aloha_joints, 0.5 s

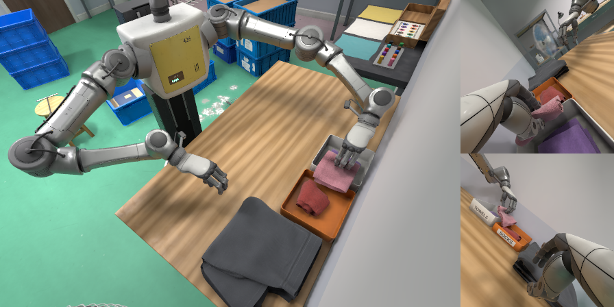R joints 44 75 -69 135 4 -47 80, 579 -199 926, 36 15 -92, 84 37 39, 39, tips 14 23 134, 25 79 135, 7 78 135, -11 80 132. L joints 79 43 -104 38 -5 61 83, 796 191 907, 6 -25 -97, -23 94 -26, 7, tips 17 -43 132, 25 -66 135, 7 -67 135, -11 -62 131. Torso joints 673. Base. Camera 955 -396 1601, -51 36 -78, 64 76 -7
[1.373, 0.743, -1.823, 0.665, -0.084, 1.070, 1.443, 0.07, 0.017, -0.043, 0.132, 0.025, -0.066, 0.135, 0.007, -0.067, 0.135, -0.011, -0.062, 0.131, 0.768, 1.312, -1.201, 2.351, 0.069, -0.812, 1.400, 0.38, 0.014, 0.023, 0.134, 0.025, 0.079, 0.135, 0.007, 0.078, 0.135, -0.011, 0.080, 0.132, 0.673, 0.000, 0.000, 0.000]

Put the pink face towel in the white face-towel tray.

[1.322, 0.770, -1.805, 0.642, -0.070, 1.110, 1.385, 0.00, 0.017, -0.053, 0.128, 0.024, -0.057, 0.132, 0.007, -0.063, 0.133, -0.011, -0.062, 0.132, 0.768, 1.311, -1.201, 2.351, 0.069, -0.812, 1.400, 0.38, 0.014, 0.023, 0.134, 0.025, 0.078, 0.135, 0.007, 0.079, 0.135, -0.011, 0.080, 0.132, 0.673, 0.000, 0.000, 0.000]
